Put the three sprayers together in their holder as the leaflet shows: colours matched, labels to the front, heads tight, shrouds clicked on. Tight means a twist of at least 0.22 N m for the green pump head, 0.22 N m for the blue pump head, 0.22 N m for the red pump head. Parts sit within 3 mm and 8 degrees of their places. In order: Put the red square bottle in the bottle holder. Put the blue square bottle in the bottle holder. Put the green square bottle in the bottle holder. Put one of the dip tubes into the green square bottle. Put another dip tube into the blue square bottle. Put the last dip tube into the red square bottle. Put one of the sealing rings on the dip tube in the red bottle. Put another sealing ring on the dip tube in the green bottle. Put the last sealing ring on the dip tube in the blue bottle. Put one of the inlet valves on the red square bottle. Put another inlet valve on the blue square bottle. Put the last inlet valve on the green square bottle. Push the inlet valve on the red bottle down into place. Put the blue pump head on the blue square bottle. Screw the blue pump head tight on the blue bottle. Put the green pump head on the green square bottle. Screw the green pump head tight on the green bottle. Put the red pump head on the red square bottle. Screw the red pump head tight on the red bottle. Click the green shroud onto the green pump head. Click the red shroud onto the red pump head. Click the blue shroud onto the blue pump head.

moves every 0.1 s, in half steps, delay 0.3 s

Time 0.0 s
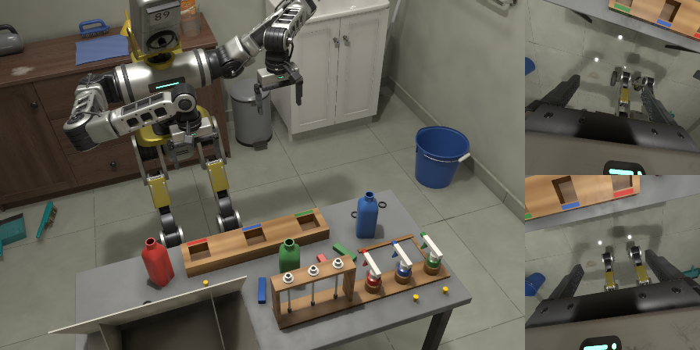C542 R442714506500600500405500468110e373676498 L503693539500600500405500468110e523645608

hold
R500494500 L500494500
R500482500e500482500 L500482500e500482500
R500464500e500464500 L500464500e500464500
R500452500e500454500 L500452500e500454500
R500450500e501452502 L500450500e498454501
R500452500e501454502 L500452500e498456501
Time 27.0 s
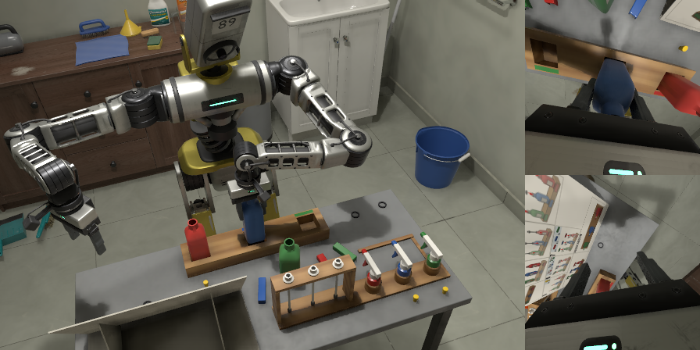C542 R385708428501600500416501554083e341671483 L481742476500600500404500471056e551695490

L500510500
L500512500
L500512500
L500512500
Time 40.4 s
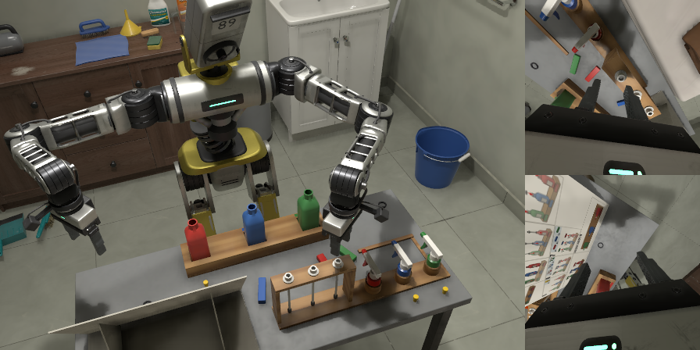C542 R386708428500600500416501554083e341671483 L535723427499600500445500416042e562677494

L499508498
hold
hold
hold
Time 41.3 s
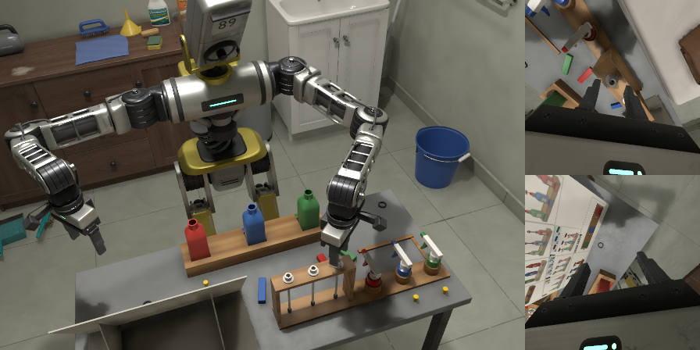C542 R386708428501600500416501554083e341671483 L535729426500600500446500416023e560681493

hold
hold
hold
L500500500500500500497
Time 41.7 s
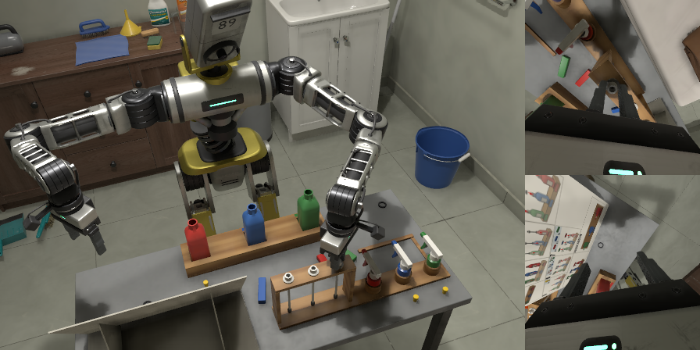C542 R386708428501600500416501554083e341671483 L535734426500600500445499416022e560683494

L500500500500500500509
L500500500500500500497
hold
L500500500500500500497
hold
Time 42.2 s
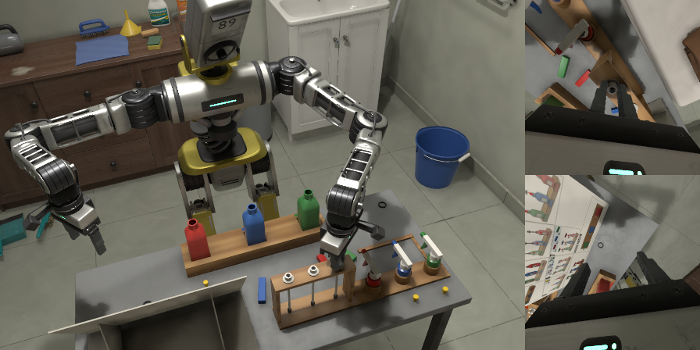C542 R386708428501600500416501554083e341671483 L535734426500600500445499416021e560683494

hold
L500500500500500500496
L500500500500500500509
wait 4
L500480500
L500460500e502476499
L500434500e502464499
Re501502497 L501420502e500458496
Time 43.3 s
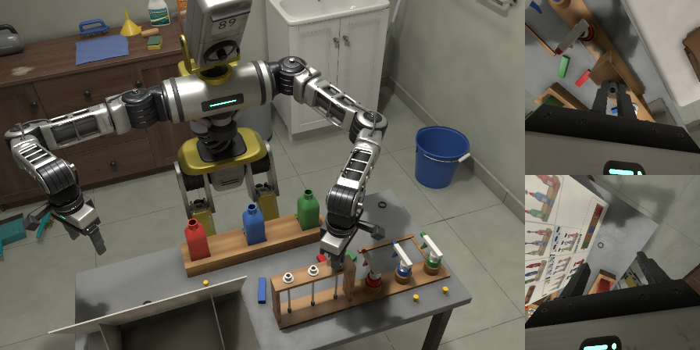C542 R386708428501600500416501554083e341671483 L535734426500600500445500416016e560682494

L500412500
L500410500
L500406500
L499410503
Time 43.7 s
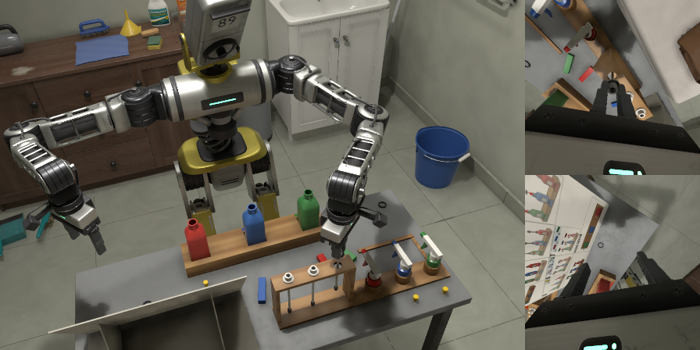C542 R386708428500600500416500554083e341671483 L535717426499600500445499416016e560674493

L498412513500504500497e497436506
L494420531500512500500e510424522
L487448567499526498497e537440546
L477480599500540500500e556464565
